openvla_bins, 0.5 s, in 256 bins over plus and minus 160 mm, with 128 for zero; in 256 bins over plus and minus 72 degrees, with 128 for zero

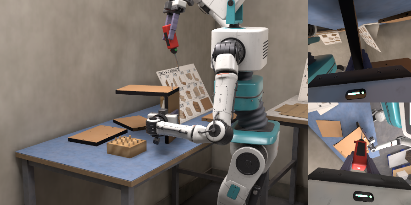R 64 -297 2077, -21 98 -6, 45 4 -89, 42. L 90 44 2106, 36 -21 91, -93 -6 36, 18. Base. Camera 605, 0 -98 -21

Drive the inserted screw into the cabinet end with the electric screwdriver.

137 141 81 125 79 142 63 128 128 128 128 128 128 0 128 128 128
